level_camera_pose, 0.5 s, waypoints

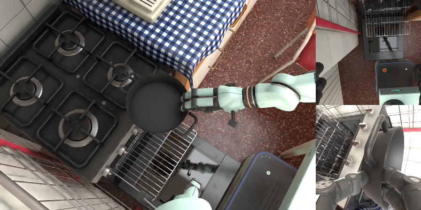R 101 804 273, -84 54 6, -54 -84 4, 2, tips 0 -11 176, 15 13 179, -15 15 178. L 36 644 -50, 0 100 0, 56 0 83, 152, tips 0 92 177, 15 -91 178, -15 -91 178. Camera 1732, 0 95 32, 100 0 0
R525701318416554506446416504002t500500500i500500500m500500500 L509661237500600500556500583152t500500500i500500500m500500500

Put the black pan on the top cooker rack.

R541708297416553510447415507000t500519491i500480491m500480491
